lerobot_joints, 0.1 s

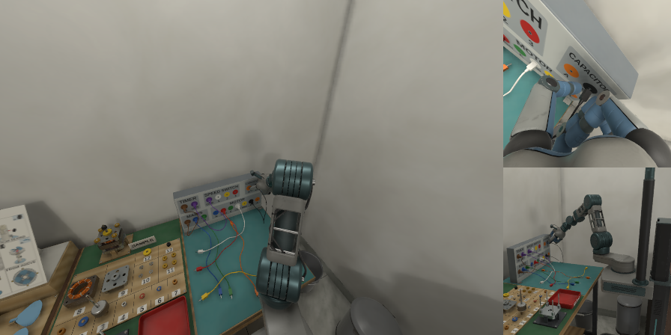R joints 16 23 16 114 -29 10 64, 697 -223 186, 73 3 -69, 5 -100 0, 24, tips 0 -26 156, -23 0 94, 0 16 156, 17 0 122. Torso joints 587. Base. Camera 23 126 761, 79 -35 -51, -41 -91 0
{"j1.pos": 16.0, "j2.pos": 23.0, "j3.pos": 16.1, "j4.pos": 114.4, "j5.pos": -29.3, "j6.pos": 9.7, "j7.pos": 64.0, "grip.pos": 15, "thumb_x.pos": 0.0, "thumb_y.pos": -26.2, "thumb_z.pos": 155.6, "index_x.pos": -22.8, "index_y.pos": 0.0, "index_z.pos": 93.8, "middle_x.pos": 0.0, "middle_y.pos": 16.4, "middle_z.pos": 156.4, "ring_x.pos": 17.2, "ring_y.pos": 0.0, "ring_z.pos": 122.1, "t1.pos": 586.7, "forward.pos": 0.0, "left.pos": 0.0, "turn_left.pos": 0.0}

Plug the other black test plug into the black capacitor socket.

{"j1.pos": 16.0, "j2.pos": 23.0, "j3.pos": 16.1, "j4.pos": 114.5, "j5.pos": -29.3, "j6.pos": 9.6, "j7.pos": 64.0, "grip.pos": 17, "thumb_x.pos": 0.0, "thumb_y.pos": -25.2, "thumb_z.pos": 157.6, "index_x.pos": -23.7, "index_y.pos": 0.0, "index_z.pos": 98.5, "middle_x.pos": 0.0, "middle_y.pos": 19.4, "middle_z.pos": 157.4, "ring_x.pos": 24.2, "ring_y.pos": 0.0, "ring_z.pos": 108.2, "t1.pos": 586.7, "forward.pos": -0.1, "left.pos": 0.0, "turn_left.pos": 0.0}
